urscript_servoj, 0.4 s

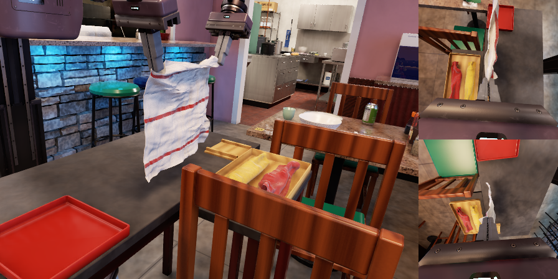R joints 111 24 -109 79 -67 31 60, 571 -55 315, 0 31 -95, -100 0 0, 1. L joints 113 44 -113 82 -68 36 -137, 570 197 316, 1 -42 -91, -100 -1 -1, 2. Torso joints 809. Base. Camera 964 -519 379, -46 82 -33, 85 51 8
servoj([1.9418, 0.4146, -1.9109, 1.3705, -1.1685, 0.5420, 1.0439]) # right
rq_move(252) # right
servoj([1.9673, 0.7760, -1.9701, 1.4302, -1.1802, 0.6239, -2.3868]) # left
rq_move(250) # left
set_torso([0.809])
set_base([0.000, 0.000, 0.0000])

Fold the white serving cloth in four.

servoj([1.9275, 0.4188, -1.9111, 1.3777, -1.1591, 0.5274, 1.0470]) # right
rq_move(255) # right
servoj([1.9550, 0.7796, -1.9724, 1.4355, -1.1718, 0.6156, -2.3859]) # left
rq_move(255) # left
set_base([0.000, 0.000, -0.0003])
